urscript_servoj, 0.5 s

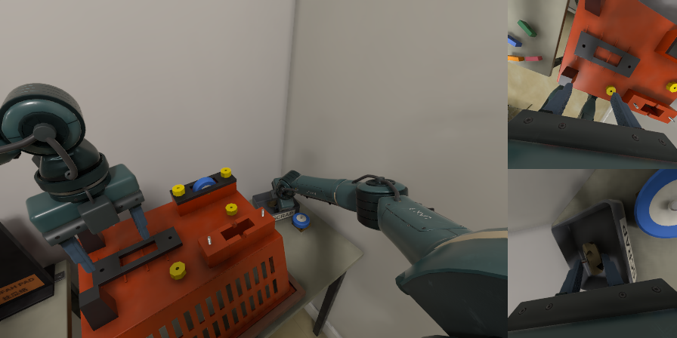R joints 60 38 -84 42 -113 35 -62, 648 -425 53, 51 -12 -85, -83 19 -52, 36. L joints 100 24 -87 105 -79 95 -81, 401 46 367, 0 0 -100, 30 -95 0, 71. Torso joints 418. Base. Camera 107 -41 663, 73 -38 -57, -46 -89 0
servoj([1.0421, 0.6576, -1.4609, 0.7326, -1.9719, 0.6082, -1.0752]) # right
rq_move(172) # right
servoj([1.7489, 0.4260, -1.5117, 1.8322, -1.3801, 1.6520, -1.4188]) # left
rq_move(91) # left
set_torso([0.418])
set_base([0.000, 0.000, 0.0000])

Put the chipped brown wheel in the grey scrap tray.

servoj([1.0968, 0.7854, -1.5321, 0.9753, -2.0525, 0.6644, -0.8998]) # right
rq_move(79) # right
servoj([1.7500, 0.4261, -1.5109, 1.8320, -1.3790, 1.6529, -1.4189]) # left
set_base([0.000, 0.000, 0.0001])
